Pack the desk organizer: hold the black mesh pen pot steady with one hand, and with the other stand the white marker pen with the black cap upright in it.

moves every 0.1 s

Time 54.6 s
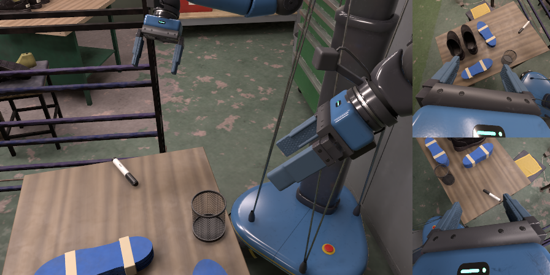C538 R465609460479573435402487518094e556578508 L525588346430571504529524593094e608571407

R500500500500500500460
R499501498501499501460 L500501502
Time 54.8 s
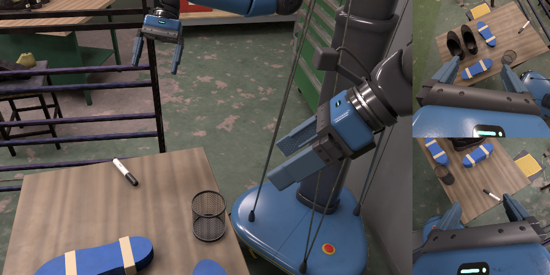C538 R465609460479573436402487518094e556578508 L525588346430571504529524593094e608571407

R498502496504498501460 L499504505501500501500
R497503493507496502500 L497507509503501502500
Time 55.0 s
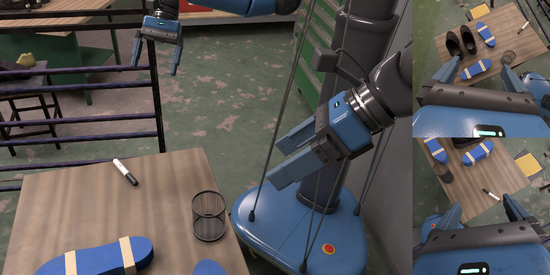C538 R465610459479576438402485515088e555578508 L525590347429571505529523593094e609572408

R496505490510494503500 L496509512504501503500
R494507487512492504461 L496511515504501504500
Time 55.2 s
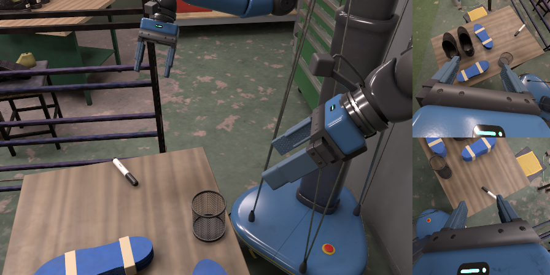C538 R464611456480580444402482508060e552579508 L524592350428569507529521593094e609572409

R494508486513491505500 L495513517504501504500
R494508485514491505500 L495513517504501504500
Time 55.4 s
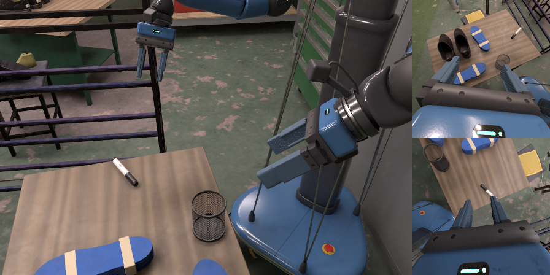C538 R462613453481585451403477499042e549579508 L523595354426566510530519594094e611573412

R493507485514492505500 L495513517505501504500
R493507486514492504500 L495514517505501504500
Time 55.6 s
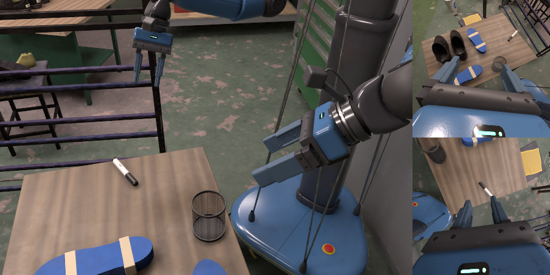C538 R461615450480588457403475493042e544579506 L522597357424564513530517594094e612574414

R493507486514491504500 L495514517505501505500
R492507485514491505500 L495514518505501505500
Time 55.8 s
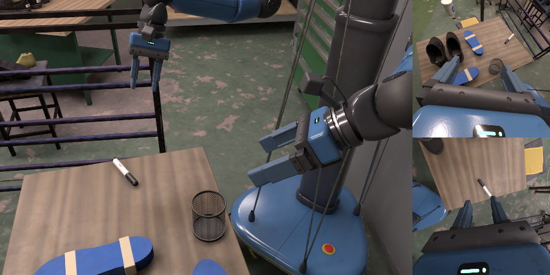C538 R459616447480592466405473483042e540579504 L521600361422561515530514594094e613575416

R492507485514491505500 L495513518505501504500
R493506485514491505500 L496513518505501504500
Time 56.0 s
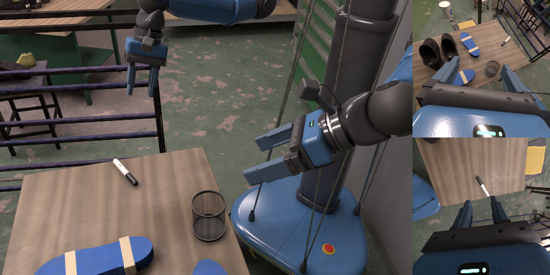C538 R457618443478595477408472471042e536578501 L519604366420557519530511595094e614576418

R493506486514492505500 L496513517504502504500
R492506486514492505500 L495513517504502504500
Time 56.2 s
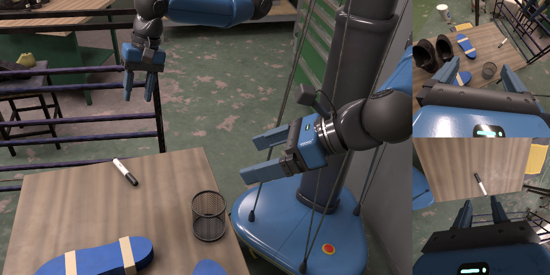C538 R455620440476596486412472462042e533578497 L518607370418554522531509595094e615576420

R492506485514491504500 L495513517505501504500
R492506485514491504500 L495513517505501504500
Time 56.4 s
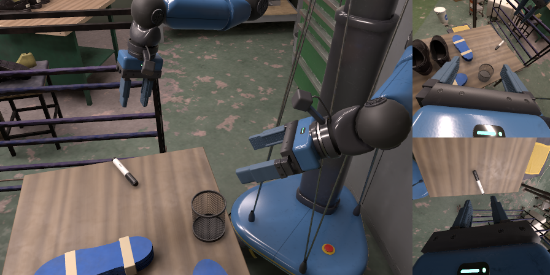C538 R453621436473596495416474453042e529576493 L517610373417550525532506595094e616576421

R492506486513491505500 L495513517505501504500
R493505486512492505500 L496513517505501504500
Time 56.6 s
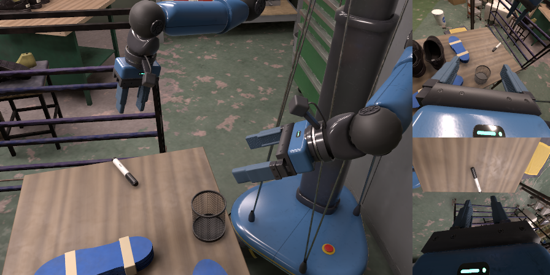C538 R452622434471596501419476447042e527575488 L516613376416548527532504595094e616577422

R494504488512493504500 L497511515504501504500
R495503490510494503500 L497508511503501503500
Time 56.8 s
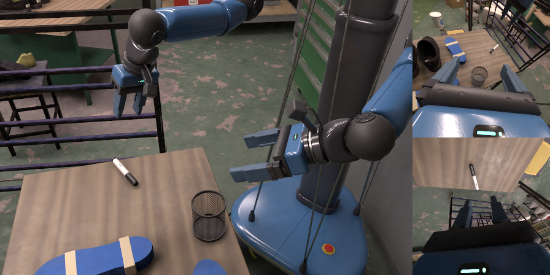C538 R450624430467594510424479439042e524574484 L515616380415543529533502594094e616577423

R495502492507495503500 L498507509502500502500
R496502494505496502500 L498505507502500502500
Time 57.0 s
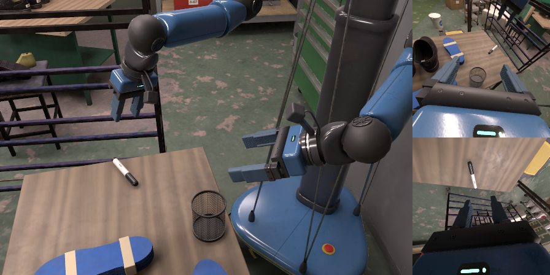C538 R449624429464593513426481435042e523573481 L515617382414542530533501594094e617577424

R498501496503498501500 L499503505
hold
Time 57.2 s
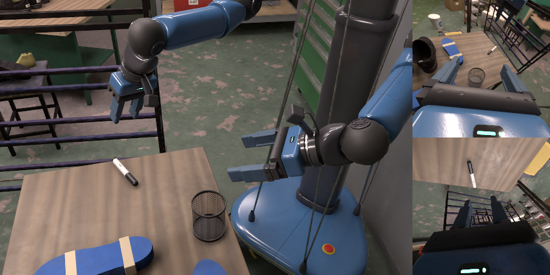C538 R449624428464592515427482434042e522572480 L515618383414541530533500594094e617577424

R500500500
R500500500500500500500
hold
L500500500
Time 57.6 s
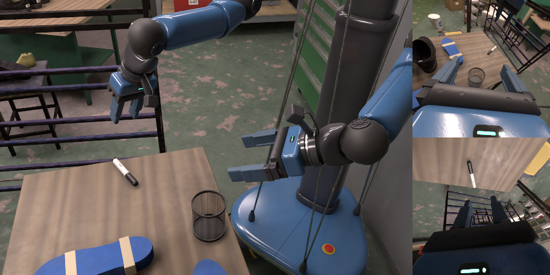C538 R449625428464592515427482434042e522572480 L515618383414541530533500594094e617577424

R500502500 L500502500
R500506500e500507500 L500506500e499506499
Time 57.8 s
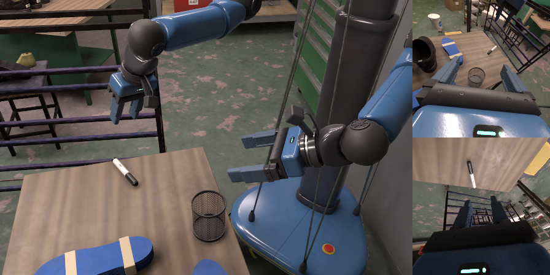C538 R449625428464592515427482434042e522572480 L515619383414541530533500594094e617577424

R500512501e500514501 L500512500e500514499
R501518501e501519501 L500518500e500519500
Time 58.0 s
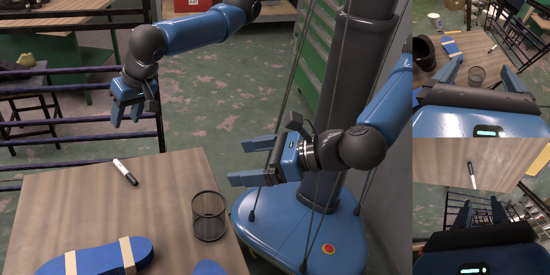C538 R449629428464592515427482434042e522575480 L515622383414541530533500594094e617580424

R500522500e500520500 L500522500e499520499
R500525500e500520500 L500525500e499520499
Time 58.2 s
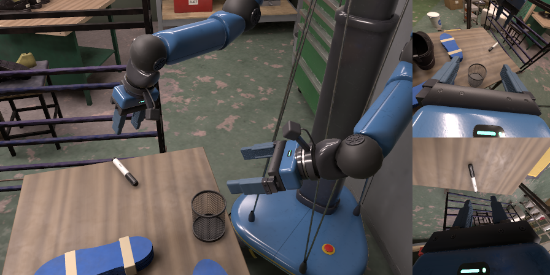C538 R449633428464592515427482434042e522579480 L515626383414541530533500594094e616584424

R500523500e500520500 L500522500e499520499
R500520500e500520500 L500519501e500520499
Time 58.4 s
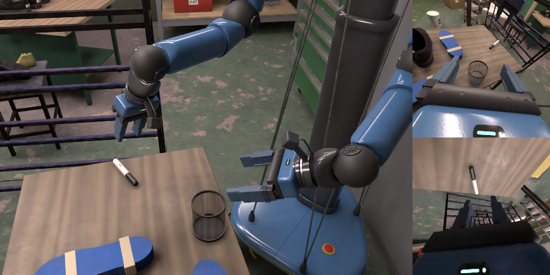C538 R449640428464592515427482434042e522584480 L515632383414541530533500594094e616589424

R500518500e500520500 L500519501e500520499
R500519500e500520500 L500520500e499520499
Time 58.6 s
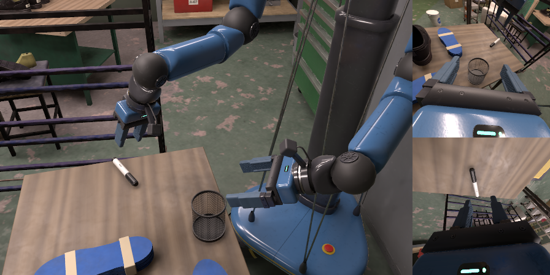C538 R449643428464592515427482434042e522588480 L515636383414541530533500594094e616593424

R500518500e500520500 L500518500e500520499
R500518500e500520500 L500518500e500520500
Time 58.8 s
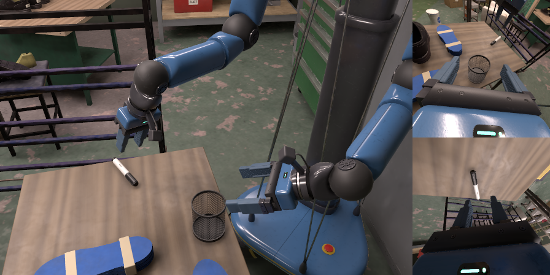C538 R449648428464592515427482434042e522593480 L515641383414541530533500594094e616598424

R500519500e500520500 L500519500e500520500
R500520500e500520500 L500520500e500520499
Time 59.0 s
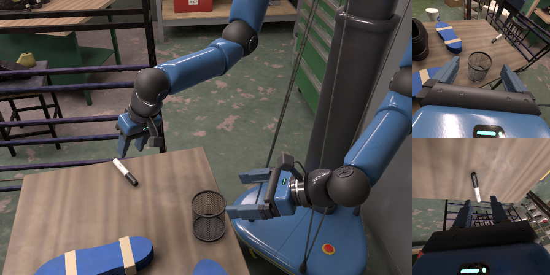C538 R449653428464592515427482434042e522597480 L514646383414541530533500594094e616602424

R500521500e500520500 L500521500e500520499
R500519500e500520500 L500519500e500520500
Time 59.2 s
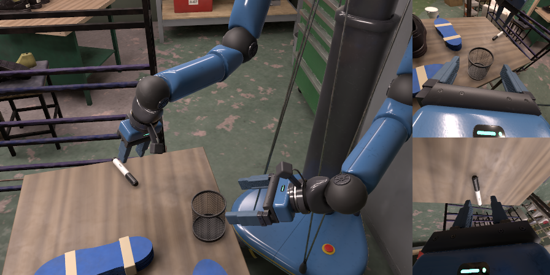C538 R449656428464592515427482434042e522602480 L514649383414541530533500594094e616607424

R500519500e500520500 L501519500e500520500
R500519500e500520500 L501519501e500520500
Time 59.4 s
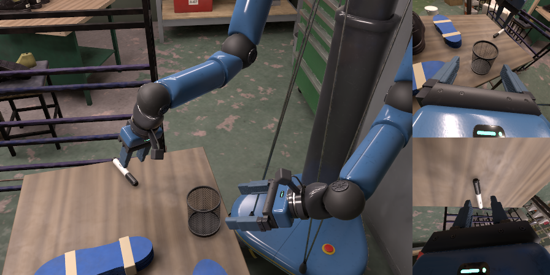C538 R449662428464592515427482434042e522606480 L515655383414541530533500594094e616611424

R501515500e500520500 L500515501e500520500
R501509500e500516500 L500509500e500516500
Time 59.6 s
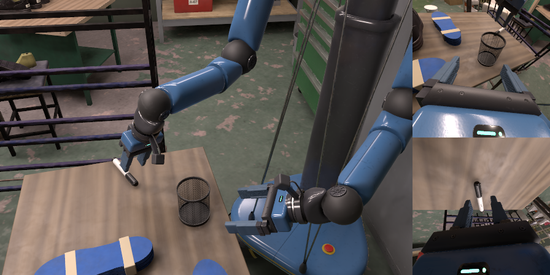C538 R449664428464592515427482434042e522611480 L515657383414541530533500594094e616616424

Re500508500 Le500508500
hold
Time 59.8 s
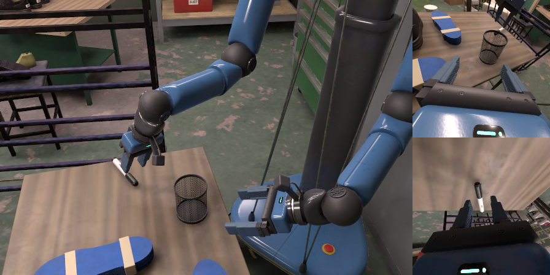C538 R449665428464592515427482434042e522613480 L515658383414541530533500594094e617618424

hold
hold
R499501500 L499501501
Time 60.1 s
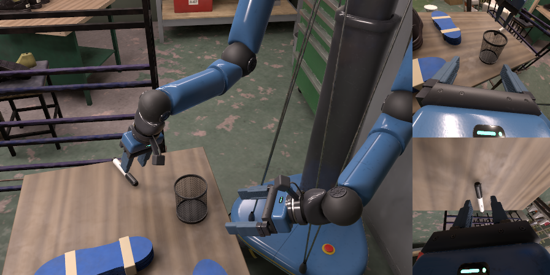C538 R449665428464592515427482434042e522613480 L515658383414541530533500594094e617618424

R499504500501500499500 L494502506
R499508501502501498500 L488502513
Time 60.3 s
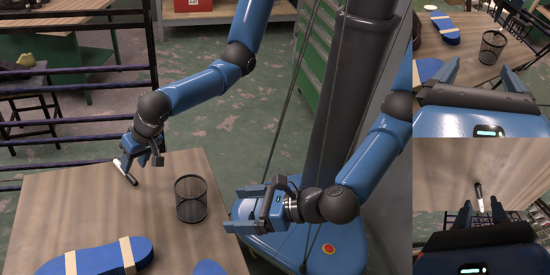C538 R449666428464592515427483434042e522612479 L513659384414541530533500594094e616618424

R498510501503502496500 L480504520
R498511501504502494500 L473506525
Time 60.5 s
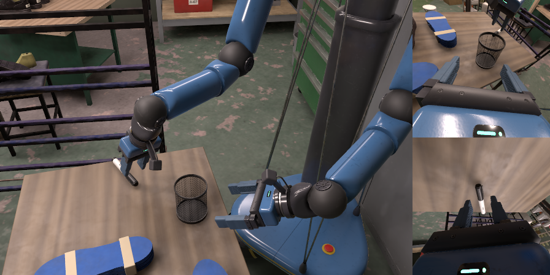C538 R448669428468593519425488435042e520611478 L508660390414541530533500594094e616618425

R497512501505503493500 L468509527500501500500
R497514501506503493500 L465513527
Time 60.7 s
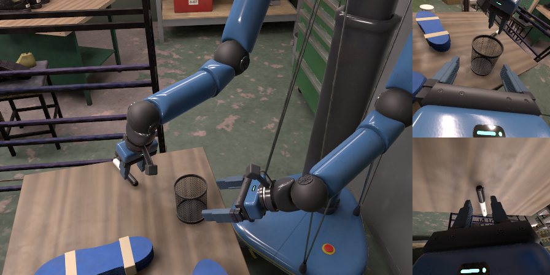C538 R447672428474594523423495436042e517609475 L500662396414541531534500594094e613617425

R498514500504502495500 L468514521
R499514501502501497500 L473513515
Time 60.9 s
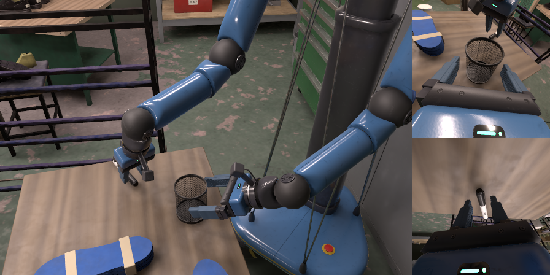C538 R447674428477594526422498437042e514606472 L495665399414541531534500594094e608616424

R499513502 L479512510
R499511501 L484510507
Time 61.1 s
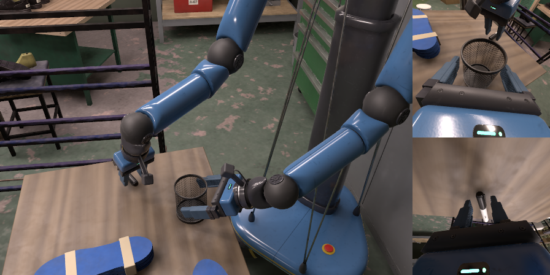C538 R447678429478594527422500437042e513606471 L489668402414541531534500594094e604615423

R499509501 L488508504
R499506501 L492506503
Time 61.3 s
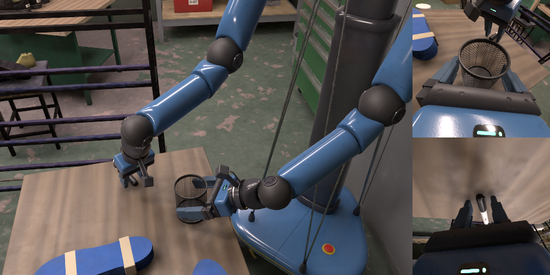C538 R446680429478594527422500437042e512605470 L486670403414541531534500594094e600614421

R500504500 L496503502
R500502500 L497501501
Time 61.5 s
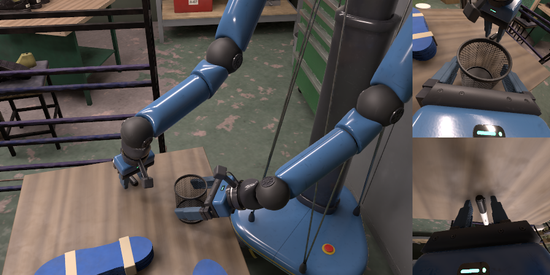C538 R446680429478594527422500437042e512605470 L486670403414541531534500594094e599613421

hold
hold
hold
